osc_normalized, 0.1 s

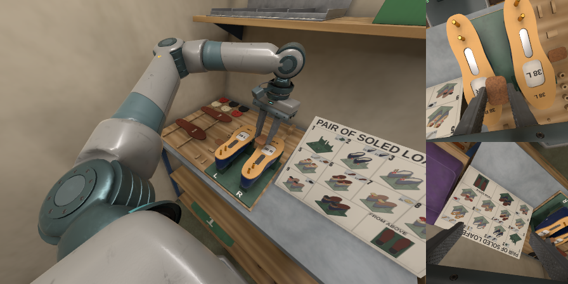R 414 -220 387, 48 26 -84, -47 88 0, 128. L 537 190 182, 0 0 -100, 16 99 0, 39. Base. Camera 115 56 541, 53 49 -69, 68 -73 0

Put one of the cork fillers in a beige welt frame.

[0.000, 0.000, 0.000, 0.000, 0.000, 0.000, -1.00, -0.002, -0.027, -0.042, -0.001, -0.004, 0.047, 0.45, 0.000, 0.000, 0.000]
